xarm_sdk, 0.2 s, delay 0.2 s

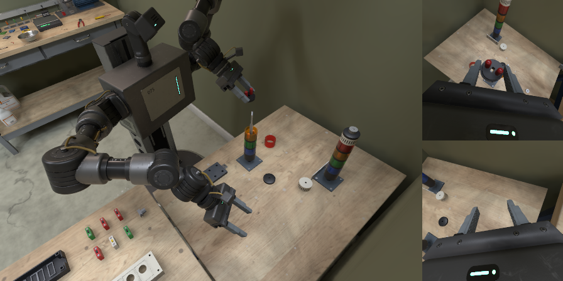R 722 -244 188, 68 28 -68, 38 -93 0, 62. L 494 105 326, 71 19 -68, 26 -97 0, 49. Base. Camera 880 -498 862, -48 48 -73, 76 64 -8
right.set_servo_cartesian([721.9, -243.7, 187.9, -179.7, -47.0, 22.1])
right.set_gripper_position(479)
left.set_servo_cartesian([493.5, 104.5, 325.9, -179.9, -47.3, 15.1])
left.set_gripper_position(379)
base.move(0.0, 0.0, 0.0)

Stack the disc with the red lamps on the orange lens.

right.set_servo_cartesian([721.7, -243.5, 188.0, -179.8, -47.0, 22.1])
left.set_servo_cartesian([463.5, 52.8, 324.5, -180.5, -46.9, 14.7])
left.set_gripper_position(333)
